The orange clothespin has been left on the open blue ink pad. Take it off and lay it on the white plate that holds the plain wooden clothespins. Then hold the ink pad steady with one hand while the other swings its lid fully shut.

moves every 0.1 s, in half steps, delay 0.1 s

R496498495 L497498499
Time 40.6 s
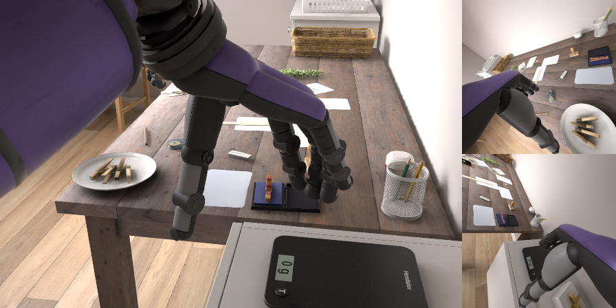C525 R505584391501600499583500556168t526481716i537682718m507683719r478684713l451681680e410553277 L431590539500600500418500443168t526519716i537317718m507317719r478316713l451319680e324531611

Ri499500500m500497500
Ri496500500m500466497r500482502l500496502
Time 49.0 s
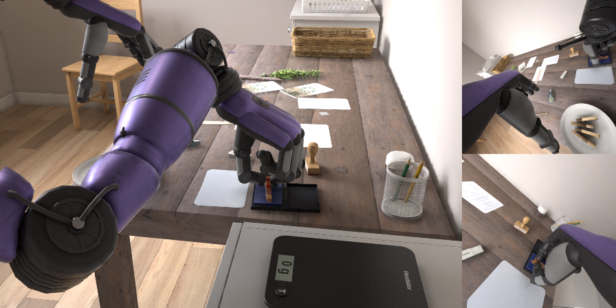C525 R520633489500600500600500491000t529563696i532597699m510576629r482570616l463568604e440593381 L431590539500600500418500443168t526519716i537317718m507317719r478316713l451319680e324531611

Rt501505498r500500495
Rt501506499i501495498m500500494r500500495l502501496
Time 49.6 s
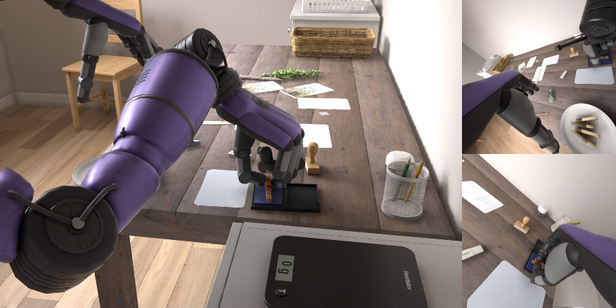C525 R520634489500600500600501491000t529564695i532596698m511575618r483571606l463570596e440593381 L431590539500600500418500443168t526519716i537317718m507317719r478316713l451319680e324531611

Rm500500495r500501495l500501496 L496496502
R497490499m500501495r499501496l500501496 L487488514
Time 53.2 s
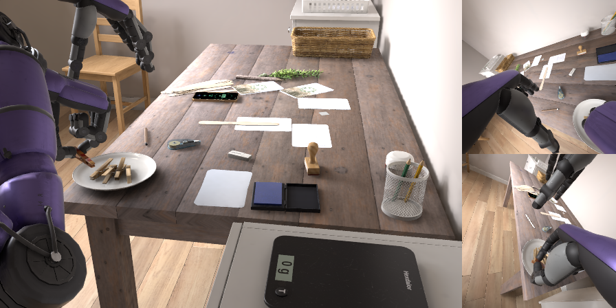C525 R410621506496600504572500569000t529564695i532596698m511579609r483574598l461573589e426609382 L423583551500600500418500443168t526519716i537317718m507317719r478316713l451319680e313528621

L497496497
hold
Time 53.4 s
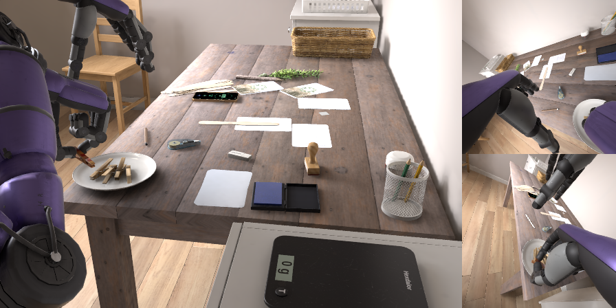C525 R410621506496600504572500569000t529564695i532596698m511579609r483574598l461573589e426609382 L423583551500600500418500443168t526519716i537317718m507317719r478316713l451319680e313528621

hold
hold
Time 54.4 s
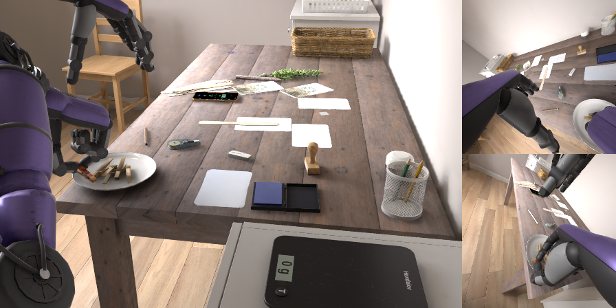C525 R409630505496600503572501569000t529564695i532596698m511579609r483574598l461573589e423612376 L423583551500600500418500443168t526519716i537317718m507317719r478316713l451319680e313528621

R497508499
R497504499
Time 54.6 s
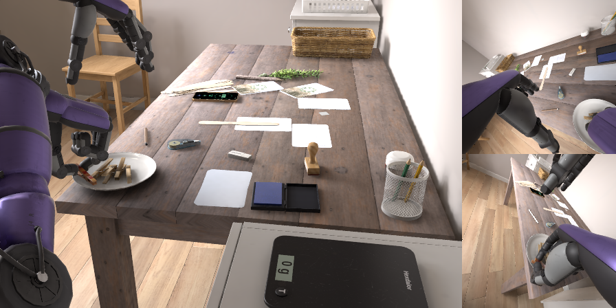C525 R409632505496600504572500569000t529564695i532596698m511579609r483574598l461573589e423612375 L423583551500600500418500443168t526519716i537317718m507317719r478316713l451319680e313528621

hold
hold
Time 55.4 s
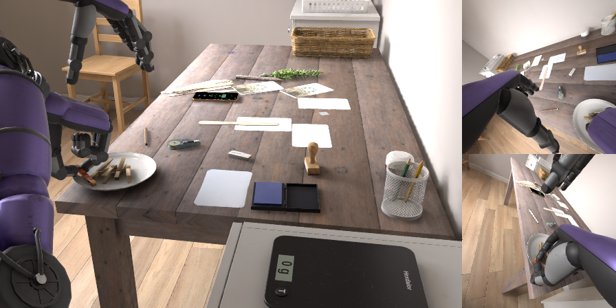C525 R409633505496600504572500569000t529564696i531597698m511579609r483574598l461573589e423613375 L423583551500600500418500443168t526519716i537317718m507317719r478316713l451319680e313528621

Rt500494500i499508500m500499505r500499503l500499503
Rt500497500m500497512r500495506l500499506
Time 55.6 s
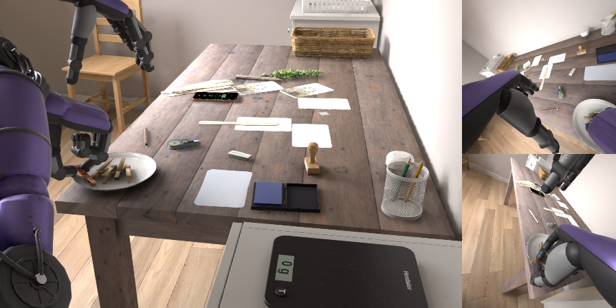C525 R409633505496600504572500569003t529561695i531600698m511579609r483574598l461573589e423613375 L423583551500600500418500443168t526519716i537317718m507317719r478316713l451319680e313528621

Rm500497513r500497510l501498506
Rm500499512r500499506l502497509
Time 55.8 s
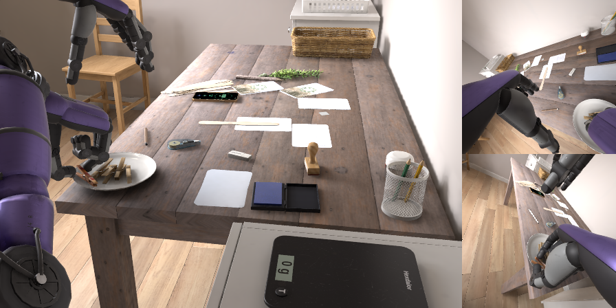C525 R409633505496600504572500569007t529558695i531606698m511576618r483571603l461572593e423613375 L423583551500600500418500443168t526519716i537317718m507317719r478316713l451319680e313528621

Rm500500504r500499504l502497507
Rm499500504r500500504l500500505
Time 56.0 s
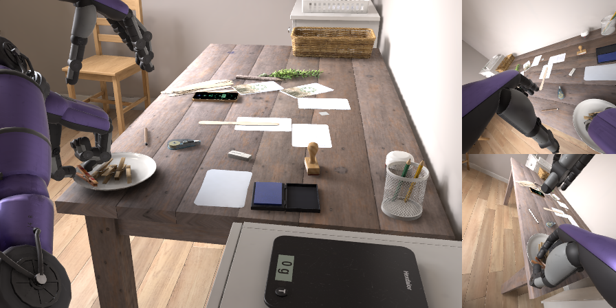C525 R409633505496600504572500569007t529558695i531606698m511575625r483571608l462570598e423613375 L423583551500600500418500443168t526519716i537317718m507317719r478316713l451319680e313528621

Rm499500504l500500503
Rr500500504l501500503
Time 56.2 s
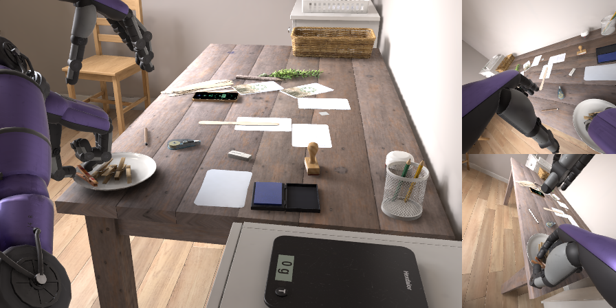C525 R409633505496600504572500569006t529558695i531606698m511575626r483570610l462570601e423613375 L423583551500600500418500443168t526519716i537317718m507317719r478316713l451319680e313528621

Rm500501503r500500504l501499502
Rm500501502r500500504l501499502
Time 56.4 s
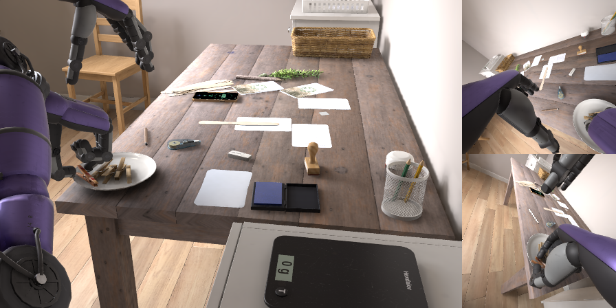C525 R409633505496600504572500569007t529558695i531607698m511575628r483570612l462569603e423613375 L423583551500600500418500443168t526519716i537317718m507317719r478316713l451319680e313528621

R499494498
R499488498
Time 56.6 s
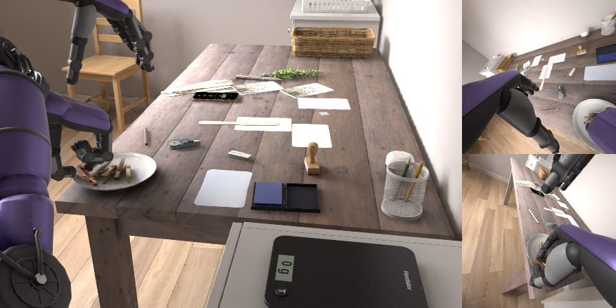C525 R409633505496600504572500569007t529558695i531607698m511576629r483570615l463569604e423613375 L423583551500600500418500443168t526519716i537317718m507317719r478316713l451319680e313528621

R497482499
R498474501
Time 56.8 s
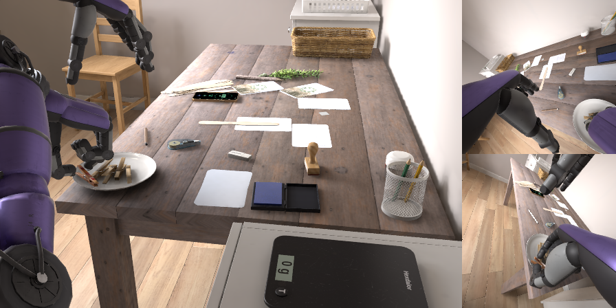C525 R409631505496600504572500569007t529558695i531607698m511576630r483570615l463568605e423612375 L423583551500600500418500443168t526519716i537317718m507317719r478316713l451319680e313528621

R498466501e518484521
R498456501
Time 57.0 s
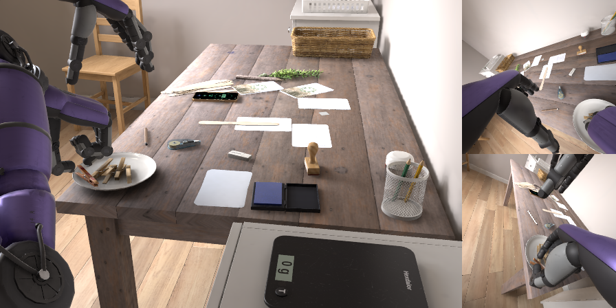C525 R409629505496600504572500569007t529558695i531607698m511576630r483570615l463568605e423612376 L423583551500600500418500443168t526519716i537317718m507317719r478316713l451319680e313528621

R498450501
R497454499
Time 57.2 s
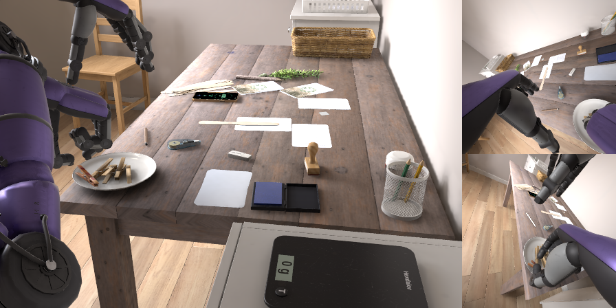C525 R409623505496600504572500569007t529558695i531607698m511576630r483570615l463568605e425610379 L423583551500600500418500443168t526519716i537317718m507317719r478316713l451319680e313528621

R497462499
R497474499
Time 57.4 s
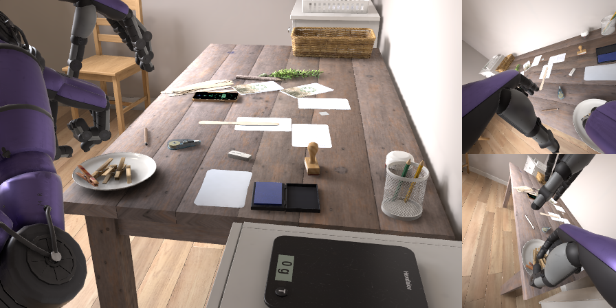C525 R409620505496600505572500569007t529558695i531607698m511576630r483570615l463568605e427609382 L423583551500600500418500443168t526519716i537317718m507317719r478316713l451319680e313528621

hold
hold
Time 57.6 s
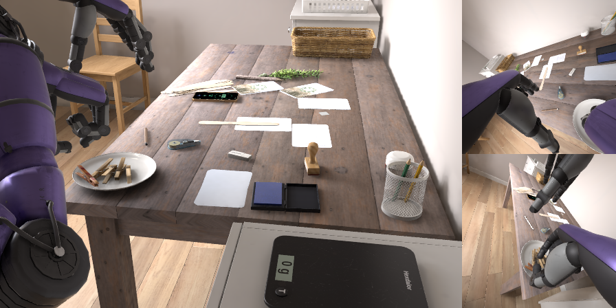C525 R409616505496600504572500569007t529558695i531607698m511576630r483570615l463568605e427608384 L423583551500600500418500443168t526519716i537317718m507317719r478316713l451319680e313528621

hold
hold
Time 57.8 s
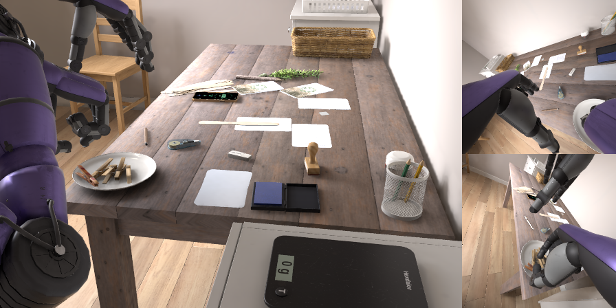C525 R409617505496600504572500569007t529558695i531607698m511576630r483570615l463568605e427608384 L423583551500600500418500443168t526519716i537317718m507317719r478316713l451319680e313528621

Li500499500
Lt530485504i501488495m500494500r500499500
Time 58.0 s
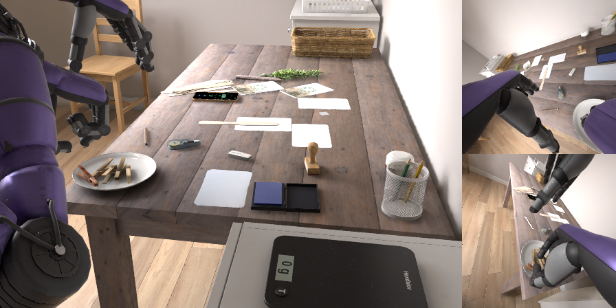C525 R409617505496600504572500569007t529558695i531607698m511576630r483570615l463568605e427608384 L423583551500600500418500443168t526519716i537317718m507317719r478316713l451319680e313528621

Lt583433494i504465482m500471495r499486496l498497498
Lt604380463i508438460m500446483r496462484l493489493
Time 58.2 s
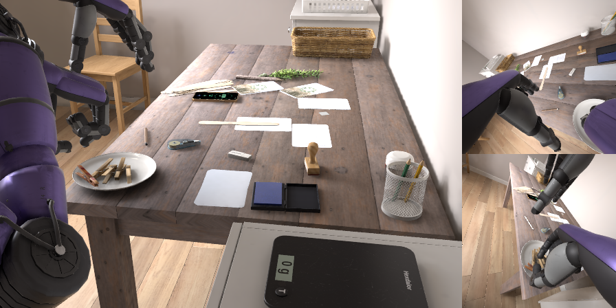C525 R409617505496600504572500569007t529558695i531607698m511576630r483570615l463568605e427608384 L423583551500600500418500443168t543512719i537314717m507313719r478315713l451319680e313528621

Lt566347428i509443458m501431467r494453476l486477482
Lt493361420m501453472r494459475l483471475
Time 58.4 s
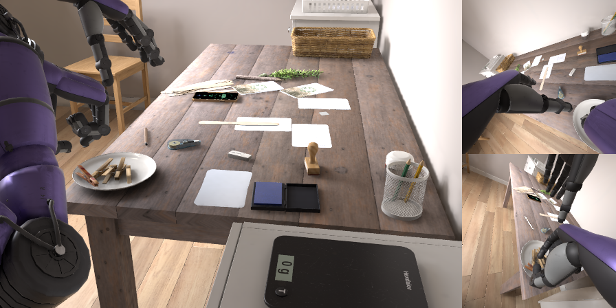C525 R409617505496600504572500569007t529558695i531607698m511576630r483570615l463568605e427608384 L423583551500600500418500443132t627432698i542274695m507275709r476290704l447315677e313528621

Lt462414448i503488488m501477482r495468474l485473473
Lt474469483i501494493m500488488r498487489l493490489
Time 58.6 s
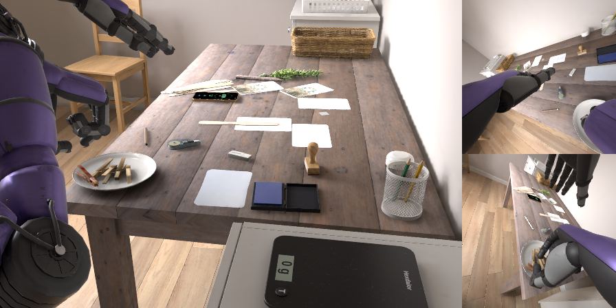C525 R409617505496600504572500569007t529558695i531607698m511576630r483570615l463568605e427608384 L423583551500600500418500443062t624338640i546257679m508242688r472263686l437298664e313528621

Lt489498504i502497496m500507507r499499499l497496495
Lt493514518i503515514m500589538r502552531l501515512
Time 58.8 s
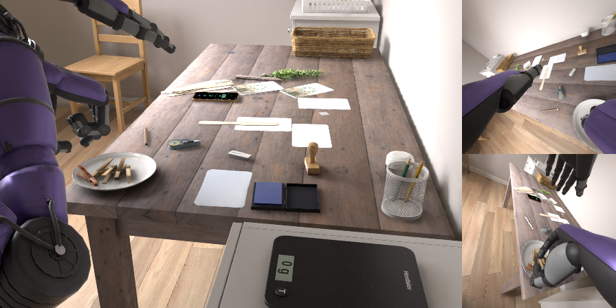C525 R409617505496600504572500569007t529558695i531607698m511576630r483570615l463568605e427608384 L423583551500600500418500443051t604323633i546255677m508235682r470253677l432291657e313528621

Lt480524526i504537528m501675504r508641519l510576526
Lt465532526i503544528m502672429r512673447l525634488
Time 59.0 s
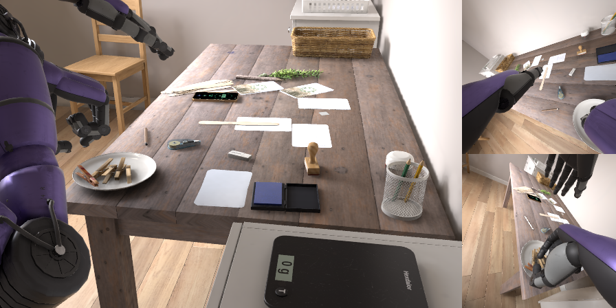C525 R409617505496600504572500569007t529558695i531607698m511576630r483570615l463568605e427608384 L423583551500600500418500443026t599330645i548266688m508290716r471283699l433300665e313528621

Lt463525516i502532517m501601398r510623401l527623430
Lt474515505m501525432r504541409l528560413
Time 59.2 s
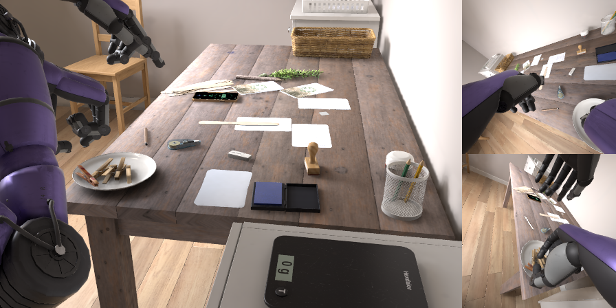C525 R409617505496600504572500569007t529558695i531607698m511576630r483570615l463568605e427608384 L422583551499600499418499443000t575351663i550298710m509424660r481423669l439409671e313528621

Lt487505500i500505501
Lt498504500m500499489l498499484
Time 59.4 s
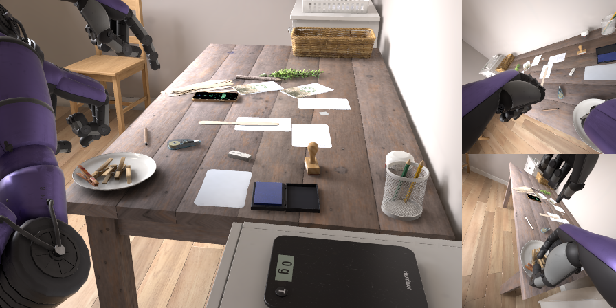C525 R409617505496600504572500569007t529558695i531607698m511576630r483570615l463568605e427608384 L422582551500600500418500443000t558360665i551306712m509431621r483436609l462436604e313527621

Ri500501500 Lt501504501m500498491r500499496l499500497
Rt522510503i499517507m499500509r499500503 Lt501504501l501499498
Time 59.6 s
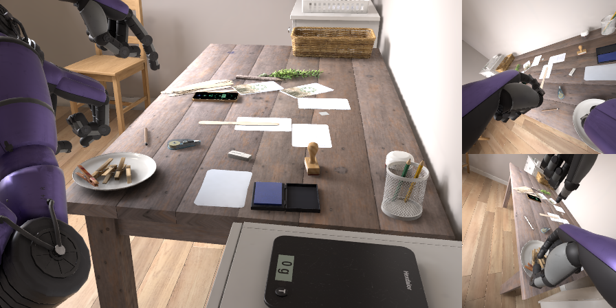C525 R409617505496600504572500569007t529558695i531607698m511576630r483570615l463568605e427608384 L423583551500600500418500443000t557361665i550308712m510431616r482435605l461435597e313527621

Rt560538495i495569511m496519556r499500530l500499507 Lt500502500m500499498
Rt579567475i505612493m494595589r493547585l494513551 Lt499500500
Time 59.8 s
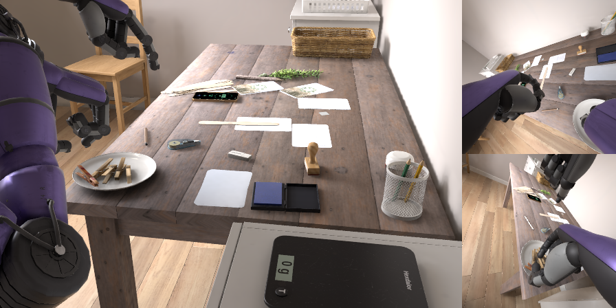C525 R409617505496600504572500569007t541563698i530617703m510575635r483570617l463568605e427608384 L423583551500600500418500443000t558364666i550308712m510430612r483434603l461435596e313528621

Rt561588450i510611472m496673550r487637581l478572577
Rt514589437i518574463m501670490r488671528l461631544
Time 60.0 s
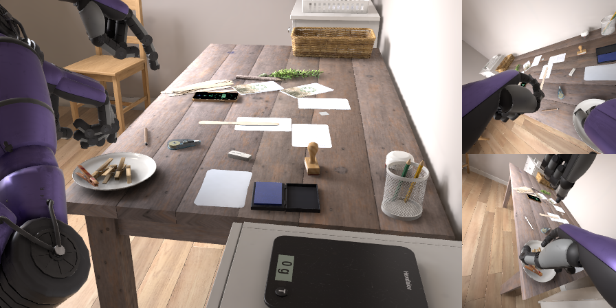C525 R409617505496600504572500569030t602606685i530698705m504627712r480586679l466572637e427608384 L423583551500600500418500443000t558364665i550308712m510429612r483434603l462434595e313528621

Rt492560451i513532476m504601458r493634472l471625499
Rt487527476i508507493m502519486r500542478l489562482
